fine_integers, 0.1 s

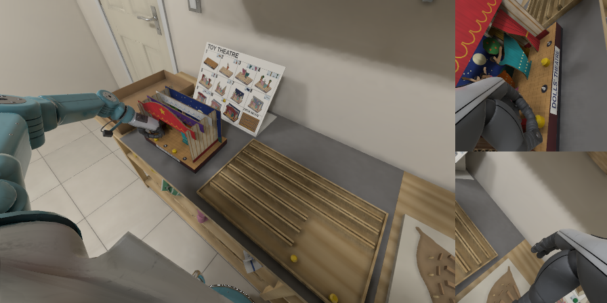R 394 -341 1073, 0 0 -100, 100 0 0, 96, tips 15 -12 123, 21 106 124, 4 106 125. L 486 557 788, 18 11 -98, -56 83 -1, 0, tips 18 -40 105, 20 -50 106, 7 -43 66. Base. Head 28 49. Camera 149 35 1326, 58 31 -76, 47 -88 0
39394,-34068,107316,-22202,-22214,-20,9600,1504,-1202,12308,2120,10563,12425,405,10632,12533,48578,55667,78833,-8696,28033,726,0,1767,-4038,10528,1970,-5037,10626,681,-4341,6585,0,0,0,4918,8588

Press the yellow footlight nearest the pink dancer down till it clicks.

39468,-33946,107367,-22208,-22219,0,9600,1500,-1198,12309,2123,10560,12426,403,10630,12534,48017,55956,79333,-8657,28082,860,0,1816,-4291,10229,1968,-4989,10428,632,-4341,6892,-8,-6,-2,4924,8587
